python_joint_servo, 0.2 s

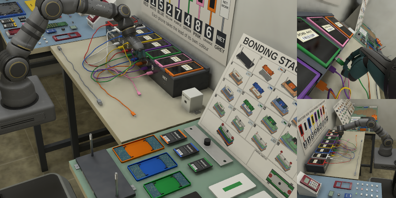R joints -10 34 -8 76 -36 68 111, 578 -70 84, 17 0 -99, -2 -100 0, 0, tips 13 32 91, 16 44 92, 6 38 54. Torso joints 474. Base. Camera -89 -1355 802, 41 74 -54, 88 -47 2
arm.servo_j([-0.168, 0.597, -0.137, 1.332, -0.629, 1.186, 1.936])
arm.gripper.move(0.000)
arm.move_thumb(0.013, 0.032, 0.091)
arm.move_index(0.016, 0.044, 0.092)
arm.move_middle(0.006, 0.038, 0.054)
torso.move(0.474)
base.move(0.000, 0.000, 0.000)

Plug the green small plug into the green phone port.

arm.servo_j([-0.166, 0.613, -0.135, 1.304, -0.625, 1.196, 1.929])
arm.move_thumb(0.016, 0.042, 0.086)
arm.move_index(0.018, 0.035, 0.086)
